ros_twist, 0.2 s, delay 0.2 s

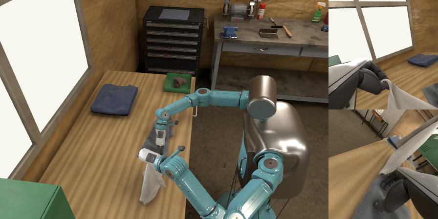R 605 -28 838, 0 0 -100, 4 100 0, 41, tips 15 19 124, 21 76 125, 4 76 126. L 620 266 1128, 21 -54 -82, -94 11 -31, 0, tips 17 -41 124, 22 -54 125, 5 -52 123. Base. Camera 447 947 1979, 11 -76 -64, -99 -15 1

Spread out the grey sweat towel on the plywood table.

right_twist: {linear: {x: 0.000, y: 0.000, z: 0.000}, angular: {x: 0.00, y: 0.00, z: 0.00}}
right_gripper: {position: 0.016}
right_thumb: {thumb_x: 0.010, thumb_y: 0.097, thumb_z: -0.023}
right_index: {index_x: 0.000, index_y: -0.055, index_z: -0.010}
right_middle: {middle_x: 0.000, middle_y: -0.034, middle_z: -0.010}
left_twist: {linear: {x: 0.000, y: 0.000, z: 0.000}, angular: {x: 0.00, y: 0.00, z: 0.00}}
left_gripper: {position: 0.000}
left_thumb: {thumb_x: 0.000, thumb_y: 0.000, thumb_z: 0.000}
left_index: {index_x: 0.000, index_y: 0.000, index_z: 0.000}
left_middle: {middle_x: 0.000, middle_y: 0.000, middle_z: 0.000}
cmd_vel: {linear: {x: 0.000, y: 0.000}, angular: {z: 0.00}}
